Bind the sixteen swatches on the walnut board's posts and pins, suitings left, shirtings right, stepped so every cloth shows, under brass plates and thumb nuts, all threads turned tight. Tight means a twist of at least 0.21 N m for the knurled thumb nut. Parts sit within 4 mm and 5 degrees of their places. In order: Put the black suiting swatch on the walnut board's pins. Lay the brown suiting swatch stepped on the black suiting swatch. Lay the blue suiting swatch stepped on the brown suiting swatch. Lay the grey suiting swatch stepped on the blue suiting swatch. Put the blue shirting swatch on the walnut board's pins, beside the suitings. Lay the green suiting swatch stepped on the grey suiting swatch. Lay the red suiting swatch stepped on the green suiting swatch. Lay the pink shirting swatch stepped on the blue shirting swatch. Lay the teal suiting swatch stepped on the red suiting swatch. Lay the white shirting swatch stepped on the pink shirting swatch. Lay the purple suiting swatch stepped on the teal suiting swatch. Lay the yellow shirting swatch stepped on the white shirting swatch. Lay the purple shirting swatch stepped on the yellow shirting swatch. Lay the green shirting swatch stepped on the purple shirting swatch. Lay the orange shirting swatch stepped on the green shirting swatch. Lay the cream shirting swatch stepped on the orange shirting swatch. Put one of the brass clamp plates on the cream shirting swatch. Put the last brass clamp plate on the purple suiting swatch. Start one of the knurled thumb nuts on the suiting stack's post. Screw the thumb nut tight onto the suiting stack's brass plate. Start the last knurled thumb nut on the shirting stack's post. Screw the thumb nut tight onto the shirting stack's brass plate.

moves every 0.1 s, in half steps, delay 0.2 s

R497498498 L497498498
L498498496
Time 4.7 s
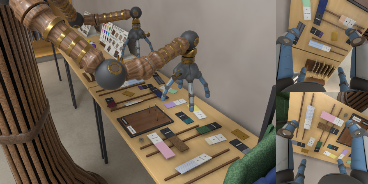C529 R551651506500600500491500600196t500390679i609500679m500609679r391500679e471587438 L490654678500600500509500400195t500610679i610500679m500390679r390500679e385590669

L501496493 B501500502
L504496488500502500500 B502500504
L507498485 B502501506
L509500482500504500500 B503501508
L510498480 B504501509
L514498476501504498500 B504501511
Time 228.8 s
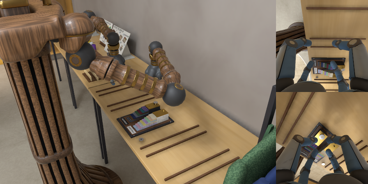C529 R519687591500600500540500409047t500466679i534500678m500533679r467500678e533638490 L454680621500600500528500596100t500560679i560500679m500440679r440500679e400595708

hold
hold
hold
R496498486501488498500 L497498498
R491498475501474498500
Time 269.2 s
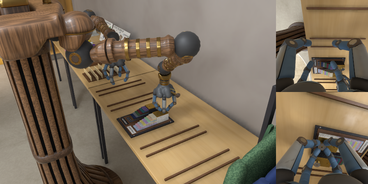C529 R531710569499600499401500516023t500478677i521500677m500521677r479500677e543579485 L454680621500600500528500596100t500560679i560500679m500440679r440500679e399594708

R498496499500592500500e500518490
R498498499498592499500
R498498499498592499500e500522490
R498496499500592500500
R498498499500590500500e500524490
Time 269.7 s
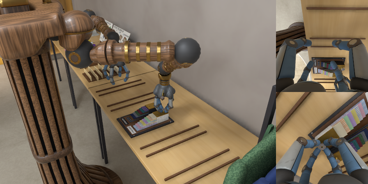C529 R531710569500600500451500587023t500478677i521500677m500521677r479500677e543584481 L454680621500600500528500596100t500560679i560500679m500440679r440500679e400594708

R498498499500590500500
R498496499500592500500e498524493
R498498499500592500500
R498498499500592500500e497526490
R498496499500592500500
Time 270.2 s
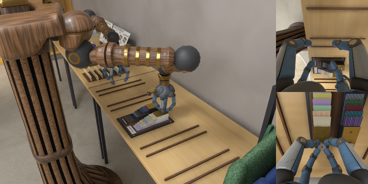C529 R531710569500600500537500593023t500478677i521500677m500521677r479500677e543590477 L454680621500600500528500596100t500560679i560500679m500440679r440500679e400594708

R498498499500592500500e496530492
R498498499500592500500
R498496499500592500500e495532491
R498496499500592500500
R498498499500592500500e495530491
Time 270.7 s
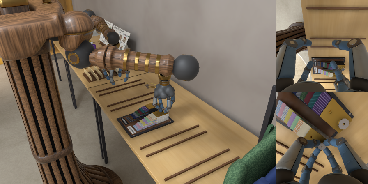C529 R531710569500600500593500537023t500478677i521500677m500521677r479500677e541598473 L454680621500600500528500596100t500560679i560500679m500440679r440500679e400594708

R497496500500592500500
R496496499498592499500e493534492
R497498500501592498500
R497498500501590498500e491536493
R497496500500584500500t500508496i486500493m500485491
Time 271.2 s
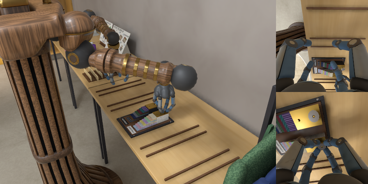C529 R531710569500600500582500443023t500478677i521500677m500521677r479500677e539607470 L454680621500600500528500596100t500560679i560500679m500440679r440500679e400594708

R497496500500552500500
hold
R497496500500502500500
hold
Rt500506497i489500495m500489494r511500494
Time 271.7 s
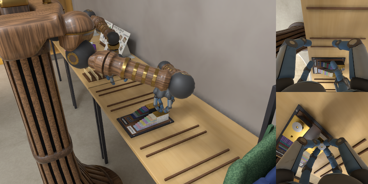C529 R531710568500600500545500411023t500478677i521500677m500521677r479500677e537615467 L454680621500600500528500596100t500560679i560500679m500440679r440500679e400594708

R497496500500496500500t500502499i496500498m500496498r504500498
R497498500500494500500t500499500i501500500m500501500r499500500
R498498499501492498500t500499500i501500500m500501500r499500500
R498498499501484498500t500498500i502500500m500501500r498500500e505486507
R498498499500454500500t500497500i502500500m500502500r498500500
R498498499500422500500i503499500r498500500
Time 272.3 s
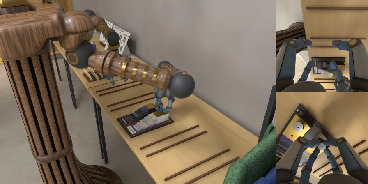C529 R531710569500600500549500413027t500477677i523500678m500523678r477500677e537614467 L454680621500600500528500596100t500560679i560500679m500440679r440500679e400594708

R498498499500410500500m500503500r498500500e510466516
R498498499500408500500t500498501i503500501m500504501r497500501
R498498499500408500500t500497501i503501501m500504501r497500501e510466520
R498498499500408500500t500497501i503501501r497500501e510464520
R498498499500408500500i503500501m500502501
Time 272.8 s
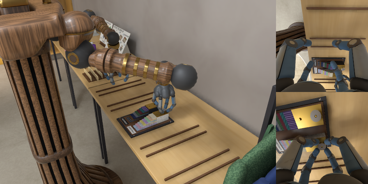C529 R531710569500600500593500464033t500474677i526499678m500526678r474500678e540606470 L454680621500600500528500596100t500560679i560500679m500440679r440500679e400594708

R497498500500408500500r498500501e506472518
R498498499500408500500
R498498499500408500500e506470515
R498500499500408500500
R498498499500408500500e504476521
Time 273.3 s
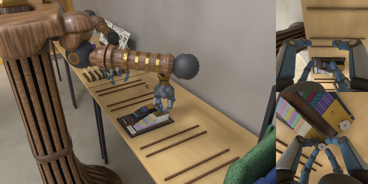C529 R531710569500600500586500551039t500471678i529500679m500529679r471500679e542596474 L454680621500600500528500596100t500560679i560500679m500440679r440500679e400594708

R497498500500408500500
R498498499500408500500e505472517
R498498499500408500500
R498496499500408500500
R498498499500410500500e502480517
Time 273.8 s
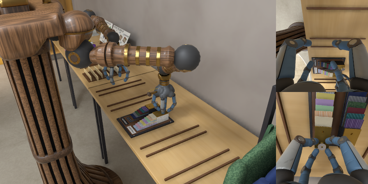C529 R531710568500600500514500599039t500471678i529500679m500529679r471500679e543589478 L454680621500600500528500596100t500560679i560500679m500440679r440500679e400594708

R498500499500410500500
R498498499500408500500e502480517
R497498498500408500500
R498498499500408500500e501480521
R498500499500408500500
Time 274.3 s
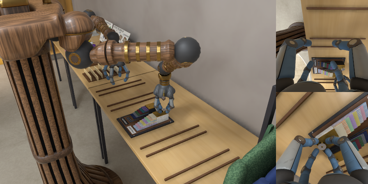C529 R531710569500600500439500579039t500471678i529500679m500529679r471500679e543582482 L454680621500600500528500596100t500560679i560500679m500440679r440500679e400594708

R497498500500408500500
R498498499500408500500e500486516
R498498499500408500500
R498498499501408498500e499486517
R498498499501408498500
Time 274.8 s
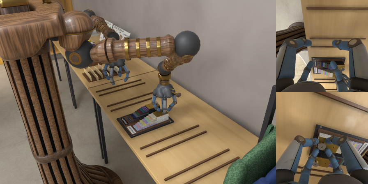C529 R531710568499600500400499492039t500471678i529500679m500529679r471500679e543577486 L454680621500600500528500596100t500560679i560500679m500440679r440500679e400594708

R498498499500408500500e500488513
R498498499500408500500
R498498499500408500500e499488517
R497500498500410500500
R498498499500416500500e500492510
